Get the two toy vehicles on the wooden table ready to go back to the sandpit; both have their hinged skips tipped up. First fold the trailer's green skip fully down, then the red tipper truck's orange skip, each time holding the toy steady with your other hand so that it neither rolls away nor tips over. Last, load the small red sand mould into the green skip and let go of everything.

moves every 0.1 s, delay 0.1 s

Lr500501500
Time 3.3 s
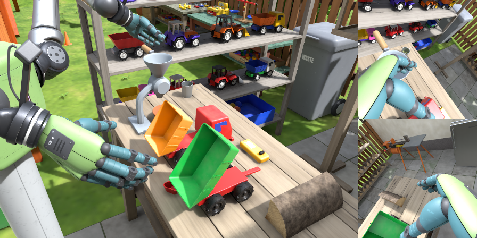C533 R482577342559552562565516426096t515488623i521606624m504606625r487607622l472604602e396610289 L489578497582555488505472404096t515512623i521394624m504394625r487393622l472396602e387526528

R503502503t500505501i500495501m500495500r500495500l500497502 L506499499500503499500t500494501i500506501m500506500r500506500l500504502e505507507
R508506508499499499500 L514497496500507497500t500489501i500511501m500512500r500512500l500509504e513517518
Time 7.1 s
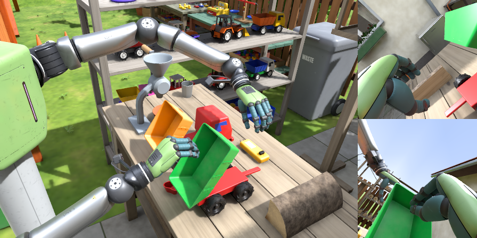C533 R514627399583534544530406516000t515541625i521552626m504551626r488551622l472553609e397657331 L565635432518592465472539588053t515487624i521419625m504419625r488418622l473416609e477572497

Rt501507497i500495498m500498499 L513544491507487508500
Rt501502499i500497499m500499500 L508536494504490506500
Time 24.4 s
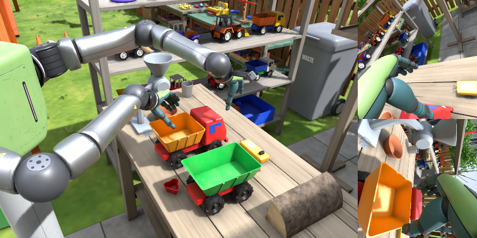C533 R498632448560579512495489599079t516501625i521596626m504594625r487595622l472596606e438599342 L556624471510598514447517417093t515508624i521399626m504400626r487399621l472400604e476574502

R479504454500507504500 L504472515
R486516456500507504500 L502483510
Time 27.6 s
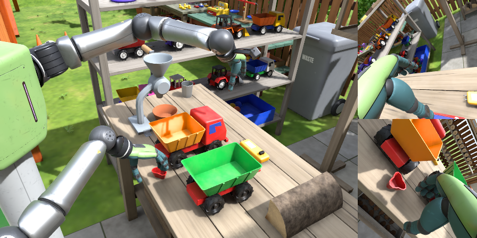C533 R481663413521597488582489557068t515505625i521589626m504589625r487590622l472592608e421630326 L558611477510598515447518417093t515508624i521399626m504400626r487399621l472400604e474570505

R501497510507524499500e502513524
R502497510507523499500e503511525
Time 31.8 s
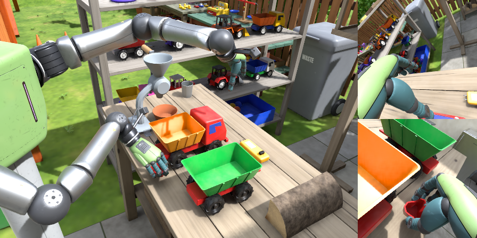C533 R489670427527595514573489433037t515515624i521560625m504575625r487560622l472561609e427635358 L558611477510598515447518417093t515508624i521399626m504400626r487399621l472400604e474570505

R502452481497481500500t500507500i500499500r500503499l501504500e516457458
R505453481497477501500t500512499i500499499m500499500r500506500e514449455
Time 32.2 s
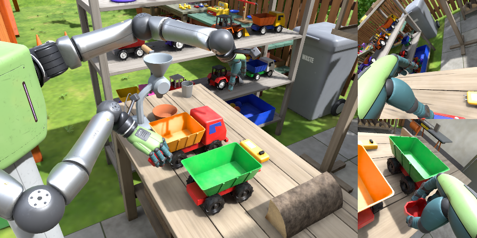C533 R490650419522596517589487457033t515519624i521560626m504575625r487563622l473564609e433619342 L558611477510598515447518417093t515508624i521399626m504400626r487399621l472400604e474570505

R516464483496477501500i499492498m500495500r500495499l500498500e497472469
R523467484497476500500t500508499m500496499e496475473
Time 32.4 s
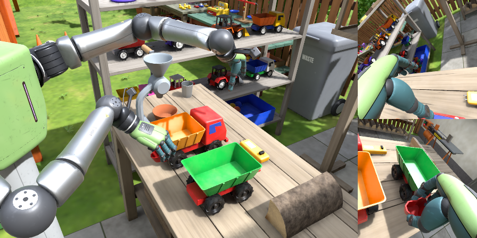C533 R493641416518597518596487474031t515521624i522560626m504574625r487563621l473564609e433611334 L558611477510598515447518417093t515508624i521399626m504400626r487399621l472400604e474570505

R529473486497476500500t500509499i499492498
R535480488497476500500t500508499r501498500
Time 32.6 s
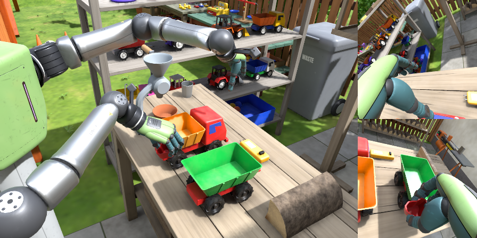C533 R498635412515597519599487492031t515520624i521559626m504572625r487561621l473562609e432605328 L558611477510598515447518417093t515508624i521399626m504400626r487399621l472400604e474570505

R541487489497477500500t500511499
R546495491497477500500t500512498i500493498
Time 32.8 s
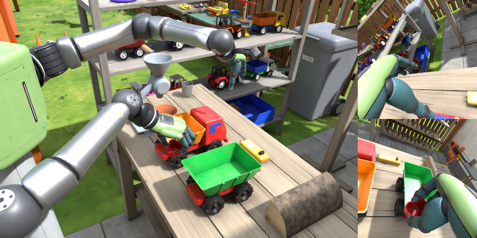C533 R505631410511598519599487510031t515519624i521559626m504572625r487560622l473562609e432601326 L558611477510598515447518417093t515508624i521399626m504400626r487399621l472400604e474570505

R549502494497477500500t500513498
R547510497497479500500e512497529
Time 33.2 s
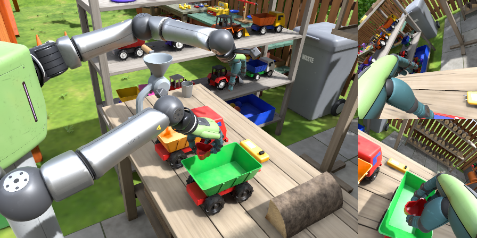C533 R525632407504599517590489542030t515520625i522559626m504572625r487561622l473562609e436598334 L558611477510598515447518417093t515508624i521399626m504400626r487399621l472400604e474570505

R519519500499494500500e506497521
R509513500
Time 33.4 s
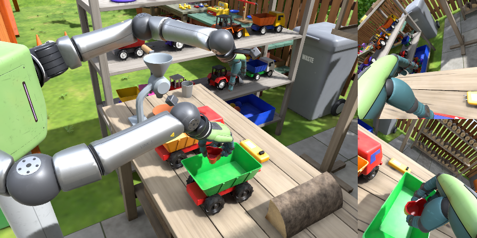C533 R531636407503599516586489549030t515520625i521558625m504572625r487561622l473562609e438596340 L558611477510598515447518417093t515508624i521399626m504400626r487399621l472400604e474570505

hold
hold
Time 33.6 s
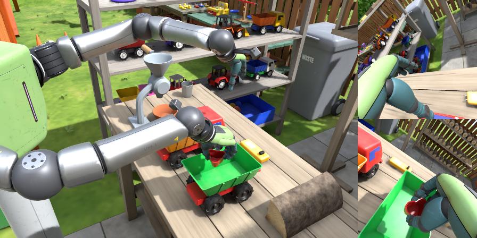C533 R533638407502599516586490550030t515520625i521558625m504572625r487561622l473562609e439596343 L558611477510598515447518417093t515508624i521399626m504400626r487399621l472400604e474570505

hold
R500512501
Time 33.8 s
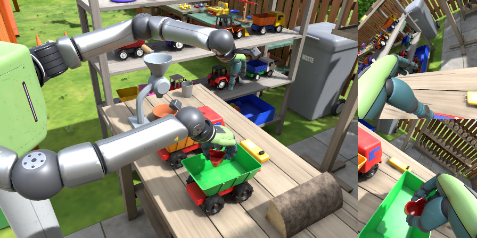C533 R533638407503599516586490550030t515520625i521558625m504572625r487561622l473562609e439596344 L558611477510598515447518417093t515508624i521399626m504400626r487399621l472400604e474570505

R500524501
R501531502
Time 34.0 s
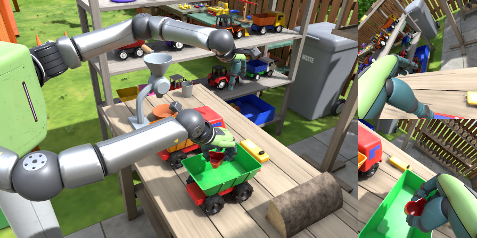C533 R533641407503599516586490550030t515520625i521558625m504572625r487561622l473562609e439597344 L558611477510598515447518417093t515508624i521399626m504400626r487399621l472400604e474570505

R501530502500499499500
R500531502
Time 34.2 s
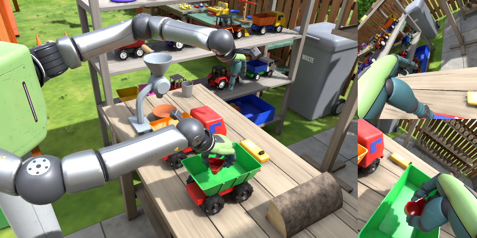C533 R533648408503599516586490550030t515520625i521558625m504572625r487561622l473562609e439601345 L558611477510598515447518417093t515508624i521399626m504400626r487399621l472400604e474570505

R500530501
R501524501
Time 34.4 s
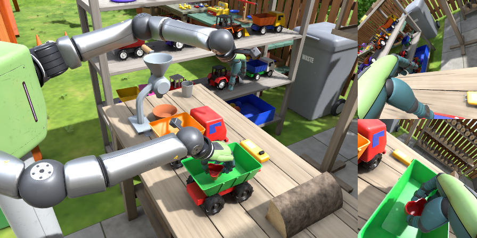C533 R533654408503599516585489551030t515520625i521558625m504572625r487561622l473562609e438605346 L558611477510598515447518417093t515508624i521399626m504400626r487399621l472400604e474570505

R500516501e500504505
R500508501
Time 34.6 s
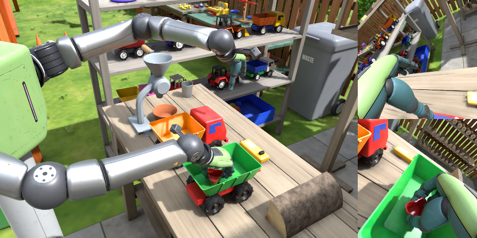C533 R533659408503599516586489551029t516521624i521558625m504572625r487561622l473562609e438608348 L558611477510598515447518417093t515508624i521399626m504400626r487399621l472400604e474570505

Rt499508498i499496499m500498500r501497499
Rt499506499i500498500m500499500r501496499
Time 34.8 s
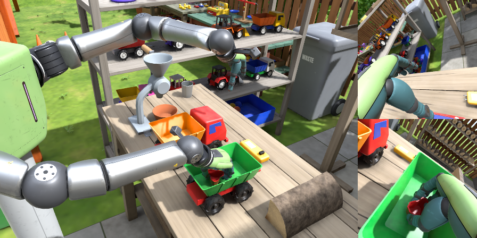C533 R533660408503599516586489551026t516522624i521555624m504571625r487562622l473562609e438608348 L558611477510598515447518417093t515508624i521399626m504400626r487399621l472400604e474570505

Rt499507498i500498499
Rt499506499i500498499r500497499
R500500500t500502500i500499500r500499500
R500499500t500499500i500501500m500501500r500501500l500501500
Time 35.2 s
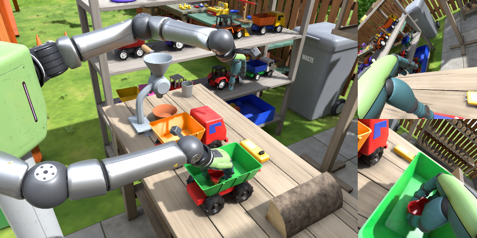C533 R533660408503599516586489551026t516522624i521556625m504571625r487562622l473562609e438608348 L558611477510598515447518417093t515508624i521399626m504400626r487399621l472400604e474570505

R500498500t500499500i500501500m500502500r500502500l500502500
Rt500498500i500502500m500502500r500502500l500503500
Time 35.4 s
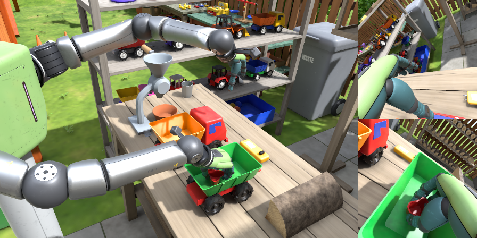C533 R533660408503599516586489551028t516521624i521556625m504572625r487562622l473563609e438608348 L558611477510598515447518417093t515508624i521399626m504400626r487399621l472400604e474570505

R500497500t500498500i499503500m500503500r501503500l500503500
R500495500t500495500i499508500m500506500r501506500l500507500
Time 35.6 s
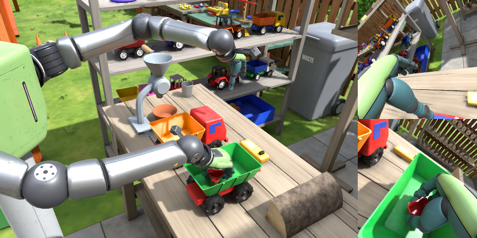C533 R533659408503599516586489551030t516520624i521558625m504573625r487564622l473565609e438607348 L558611477510598515447518417093t515508624i521399626m504400626r487399621l472400604e474570505

R500487499t499490500i500519500m500511500r500517499l499517500
R500477498t499488500i500524500m500513500r500515500l500517500
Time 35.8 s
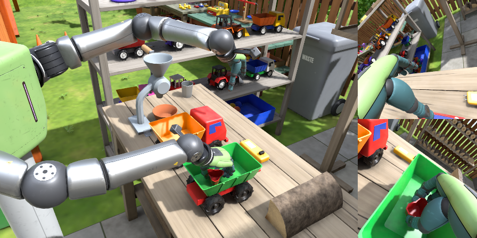C533 R533658408503599516586489551038t516517624i520563625m504578625r488568622l473569609e438607348 L558611477510598515447518417093t515508624i521399626m504400626r487399621l472400604e474570505

R500467498t499493500i500518500m500508500r500513499
R498462497t500498500m500502500r500507500l501505500
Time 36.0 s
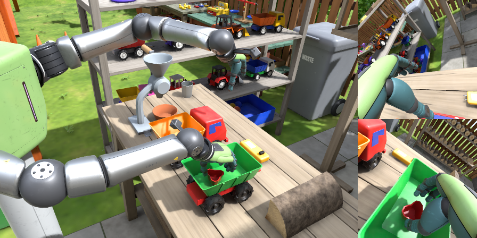C533 R533652408503599516586489551059t515509624i521580625m504586625r487580622l472582610e438605346 L558611477510598515447518417093t515508624i521399626m504400626r487399621l472400604e474570505

R493456495m500498500l500504500e500474484
R486454494e498466477
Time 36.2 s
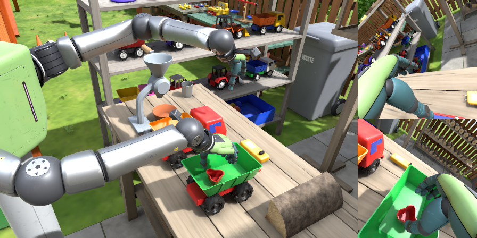C533 R533643407503599516586489551062t515508624i521584625m504587625r487585622l473585610e438601344 L558611477510598515447518417093t515508624i521399626m504400626r487399621l472400604e474570505

R477456492e494466469
R470462491500500501500e490473466
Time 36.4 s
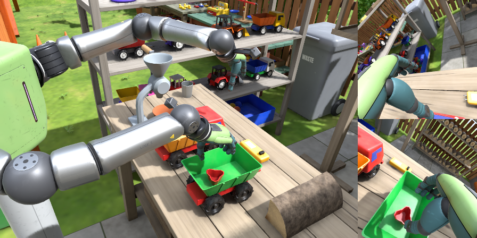C533 R529633406504599516586489551061t515509624i521585625m504586625r487585622l472587609e438594339 L558611477510598515447518417093t515508624i521399626m504400626r487399621l472400604e474570505

R467467491e487479467
R467471491e487482470
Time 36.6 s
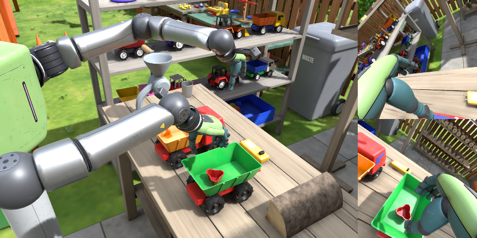C533 R522625404503599516586489550061t515509624i521585625m504585625r487585622l472587609e436587332 L558611477510598515447518417093t515508624i521399626m504400626r487399621l472400604e474570505

R473479493e488487477
R480485495e491491484
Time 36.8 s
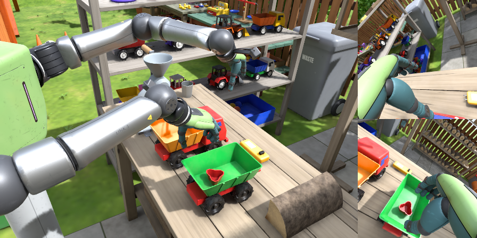C533 R515619402503599516586489550061t515509624i521585625m504585625r487585622l472587609e433583325 L558611477510598515447518417093t515508624i521399626m504400626r487399621l472400604e474570505

R489493497
R496498499
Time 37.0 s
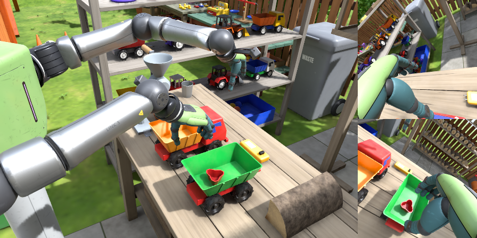C533 R512617401503599516586489550061t515509624i521585625m504585625r487585622l472587609e431581321 L558611477510598515447518417093t515508624i521399626m504400626r487399621l472400604e474570505

hold
hold
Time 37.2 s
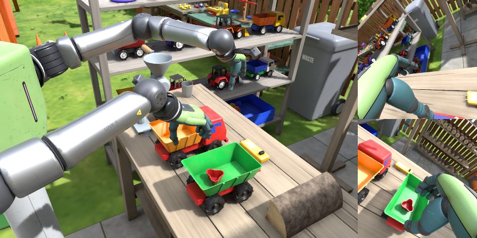C533 R511616401503599516586489550061t515509624i521585625m504585625r487585622l472587609e430581320 L558611477510598515447518417093t515508624i521399626m504400626r487399621l472400604e474570505

hold
hold
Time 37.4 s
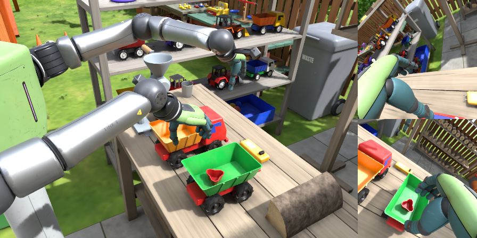C533 R511616401503599516586489550061t515509624i521585625m504585625r487585622l472587609e430581320 L558611477510598515447518417093t515508624i521399626m504400626r487399621l472400604e474570505

hold
hold
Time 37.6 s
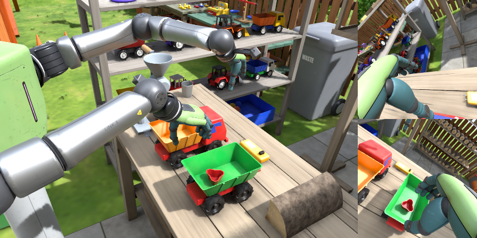C533 R511616401503599516586489550061t515509624i521585625m504585625r487585622l472587609e430581320 L558611477510598515447518417093t515508624i521399626m504400626r487399621l472400604e474570505

hold
hold
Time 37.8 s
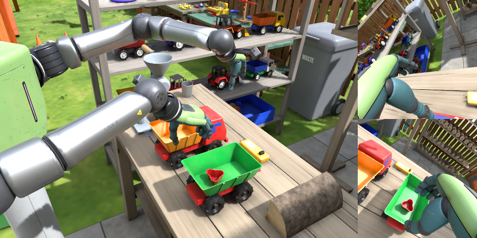C533 R511616401503599516586489550061t515509624i521585625m504585625r487585622l472587609e430581320 L558611477510598515447518417093t515508624i521399626m504400626r487399621l472400604e474570505

done
